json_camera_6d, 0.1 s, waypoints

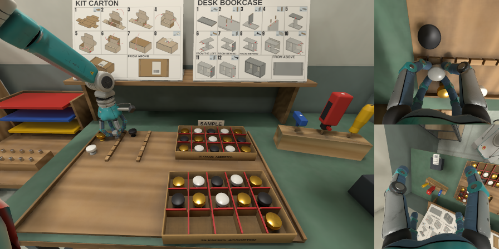R 287 -255 99, 42 78 47, -72 -3 69, 126, tips 0 -73 123, 72 0 123, 0 72 123, -72 0 123. L -295 32 645, 1 84 53, 71 37 -60, 30, tips 0 21 123, 22 0 123, 0 -22 123, -21 0 122. Base. Head 37 32. Camera 405, 0 -85 -53
{"right": {"position": [0.287, -0.255, 0.099], "rotation": [-0.549, 0.631, -0.548, -0.722, -0.029, 0.691], "gripper": 0.126, "thumb": [0.000, -0.073, 0.123], "index": [0.072, 0.000, 0.123], "middle": [0.000, 0.072, 0.123], "ring": [-0.072, 0.000, 0.123]}, "left": {"position": [-0.295, 0.032, 0.645], "rotation": [0.702, -0.389, 0.596, 0.712, 0.367, -0.599], "gripper": 0.030, "thumb": [0.000, 0.021, 0.123], "index": [0.022, 0.000, 0.123], "middle": [0.000, -0.022, 0.123], "ring": [-0.021, 0.000, 0.122]}, "base": [0.000, 0.000, 0.000], "head": [0.647, 0.560]}

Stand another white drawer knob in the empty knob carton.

{"right": {"position": [0.287, -0.255, 0.099], "rotation": [-0.549, 0.631, -0.548, -0.722, -0.029, 0.691], "gripper": 0.126, "thumb": [0.000, -0.073, 0.123], "index": [0.072, 0.000, 0.123], "middle": [0.000, 0.072, 0.123], "ring": [-0.072, 0.000, 0.123]}, "left": {"position": [-0.295, 0.031, 0.644], "rotation": [0.709, -0.383, 0.593, 0.705, 0.370, -0.604], "gripper": 0.015, "thumb": [0.000, 0.016, 0.121], "index": [0.016, 0.000, 0.120], "middle": [0.000, -0.015, 0.121], "ring": [-0.016, 0.000, 0.120]}, "base": [-0.001, 0.000, 0.001], "head": [0.642, 0.559]}
